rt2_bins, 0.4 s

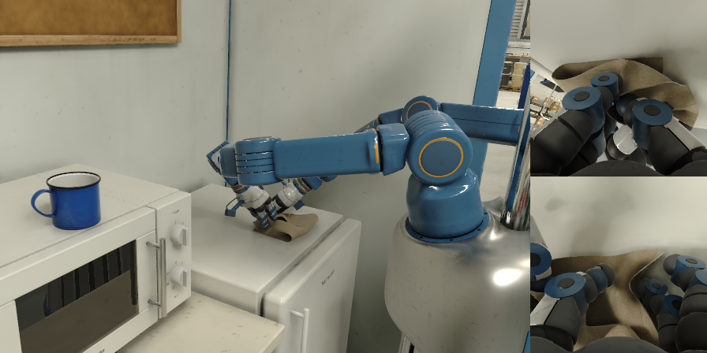R 556 323 887, 27 65 -71, 83 -53 -17, 33, tips 0 -15 116, 15 52 118, -15 28 118. L 483 356 899, 0 -57 -82, 89 37 -25, 0, tips 0 4 116, 19 -5 118, -17 -9 120. Camera -715 722 1426, 91 -27 -31, -27 -96 5

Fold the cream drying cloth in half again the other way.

0 124 128 123 96 89 155 182 128 128 128 128 128 128 128 128 128 126 130 128 105 108 119 255 128 128 128 128 128 128 128 128 128
